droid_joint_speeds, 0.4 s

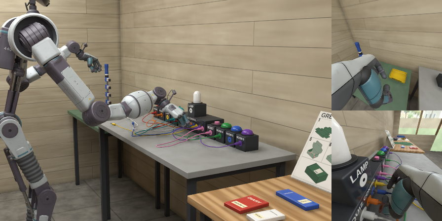R joints 44 13 -24 77 -25 -92 119, 830 -308 34, 49 -8 -87, -10 -99 4, 14, tips 28 33 134, 26 81 135, 9 54 93. L joints 11 51 26 117 48 -80 55, 594 554 300, 30 -36 -88, -76 -64 0, 10, tips 24 -37 133, 26 -80 135, 9 -54 93. Torso joints 539. Base. Camera -361 -2345 553, 45 87 -17, 89 -46 -1

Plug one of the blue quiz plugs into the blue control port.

[-0.01, 0.00, -0.01, 0.00, -0.01, -0.01, 0.03, 0.96, -0.002, 0.017, -0.004, 0.003, -0.019, 0.000, 0.000, 0.000, 0.000, -0.01, 0.00, 0.00, 0.00, 0.00, 0.00, 0.00, 0.92, 0.000, 0.000, 0.000, 0.000, 0.000, 0.000, 0.000, 0.000, 0.000, 0.002, 0.000, 0.000, 0.000]
